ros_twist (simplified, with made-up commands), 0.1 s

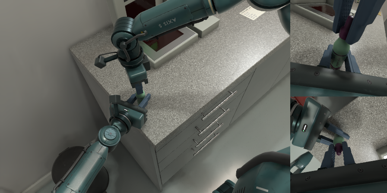R 526 -14 101, 0 0 -100, 94 -33 0, 19. L 531 -26 37, 41 -87 -27, -91 -42 0, 29. Camera 158 174 628, 50 -28 -82, -62 -78 -11

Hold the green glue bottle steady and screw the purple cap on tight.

right_twist: {linear: {x: 0.000, y: 0.000, z: 0.000}, angular: {x: 0.00, y: 0.00, z: 0.00}}
right_gripper: {position: 0.034}
left_twist: {linear: {x: 0.000, y: 0.000, z: 0.000}, angular: {x: 0.00, y: 0.00, z: 0.00}}
left_gripper: {position: 0.000}
